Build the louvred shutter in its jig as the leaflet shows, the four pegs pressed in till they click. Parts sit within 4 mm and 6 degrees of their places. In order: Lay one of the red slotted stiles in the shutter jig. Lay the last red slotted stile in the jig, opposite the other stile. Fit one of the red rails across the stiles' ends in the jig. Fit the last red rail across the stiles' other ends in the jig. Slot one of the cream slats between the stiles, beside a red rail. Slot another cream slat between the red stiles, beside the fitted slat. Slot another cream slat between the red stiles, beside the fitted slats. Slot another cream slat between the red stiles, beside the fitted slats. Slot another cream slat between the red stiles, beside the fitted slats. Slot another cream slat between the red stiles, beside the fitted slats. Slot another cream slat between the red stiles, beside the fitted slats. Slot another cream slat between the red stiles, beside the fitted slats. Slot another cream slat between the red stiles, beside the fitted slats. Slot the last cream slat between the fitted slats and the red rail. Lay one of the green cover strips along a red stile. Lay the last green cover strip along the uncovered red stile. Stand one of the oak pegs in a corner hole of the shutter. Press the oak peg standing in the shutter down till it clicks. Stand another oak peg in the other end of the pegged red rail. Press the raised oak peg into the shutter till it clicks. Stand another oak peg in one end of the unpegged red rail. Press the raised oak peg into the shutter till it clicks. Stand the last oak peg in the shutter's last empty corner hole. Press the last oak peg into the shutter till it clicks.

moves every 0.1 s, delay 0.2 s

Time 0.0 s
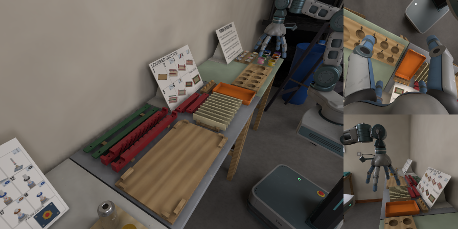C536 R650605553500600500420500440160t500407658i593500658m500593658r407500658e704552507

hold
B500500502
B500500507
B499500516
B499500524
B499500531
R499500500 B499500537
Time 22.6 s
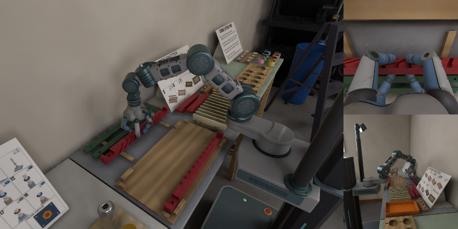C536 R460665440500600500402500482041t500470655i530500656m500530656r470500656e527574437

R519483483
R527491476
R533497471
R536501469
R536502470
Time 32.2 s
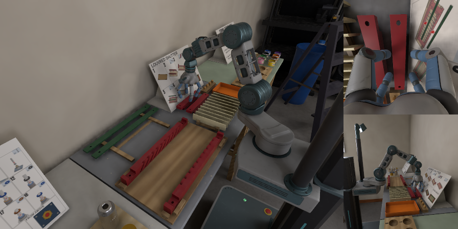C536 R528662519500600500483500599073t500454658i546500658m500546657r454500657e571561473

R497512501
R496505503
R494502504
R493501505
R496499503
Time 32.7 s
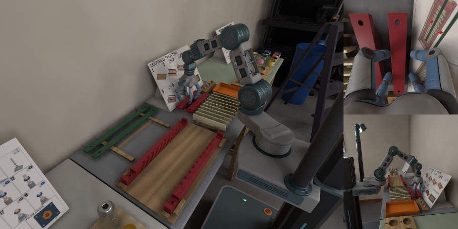C536 R527666520500600500483500599073t500454658i545500657m500546657r454500657e569563475

R500496500
R502491498m500502501
R503489498m500501500
R502492499
hold
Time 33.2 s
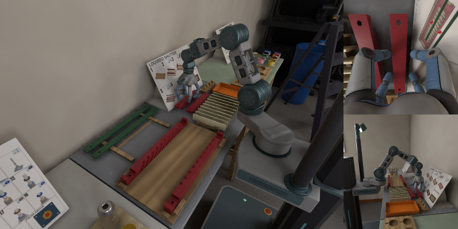C536 R526664521500600500483500599074t500454658i546500657m500546658r454500657e568563475

hold
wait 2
R501500499501500501500
R502499499502500503500
R502498498503500505500
R502498498503500505500
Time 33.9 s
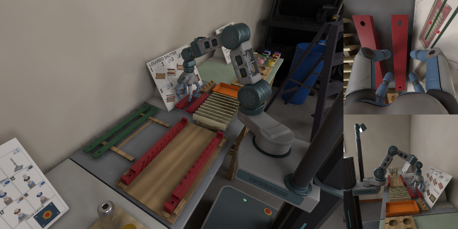C536 R526663520499600501483499599074t500454658i546500657m500546657r454500657e569562474

R502498499502500504500
R501499499501500502500
R501500500501500501500
R500500500
hold
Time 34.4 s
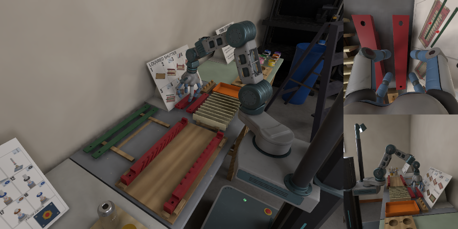C536 R527662520493600505484494598074t500454658i546500658m500546657r454500657e574559471

hold
hold
R500503500
R500507500
R501511500
R501514500
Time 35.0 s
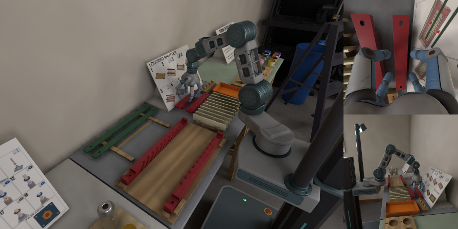C536 R527663520492600506484493598074t500454658i546500657m500546657r454500657e574559471

R501511500
R500507500
hold
hold
Rt500506500i494500500m500494500r506500500
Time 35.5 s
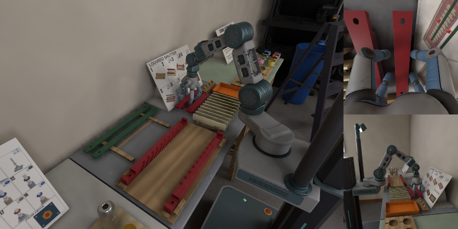C536 R527668520492600506484493598074t500454658i546500657m500546657r454500657e572561473

Rt500512500i488500500m500488500r512500500
Rt500512500i488500500m500488500r512500500
Rt500501499i497500499m500498499r502500499
Rt500506496i488500495m500488495r511500495
Rt500516492i474500487m500474488r525500488
Rt500523490i466500483m500466484r534500483
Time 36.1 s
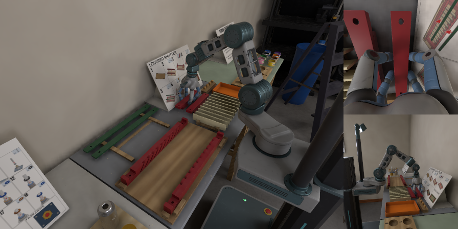C536 R527668520492600506484493598056t500463658i537500658m500538658r463500658e572561473

R500496499t500521491m500469485
R501491499t500520492i469500485r532500485
R500480500
R500470499
R499465495500499501500e514492489
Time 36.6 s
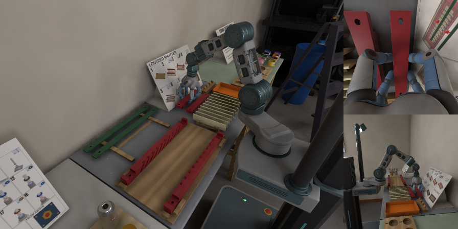C536 R527667520492600506484493598050t500465655i534500655m500534655r466500656e573560472

R497468489500497500500e514492488
R495477478500494500500e509493485
R491488466500490500500
R489496455499487500500
R488499450499485500500
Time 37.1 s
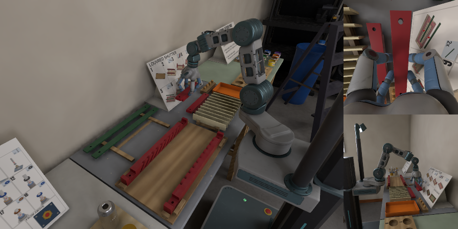C536 R526651515491599506479492598050t500465655i534500655m500534655r466500656e579556465

R487500447499485501500
R486499446500485501500
R486499446500484500500
R486500446499484500500
R486500446499485500500
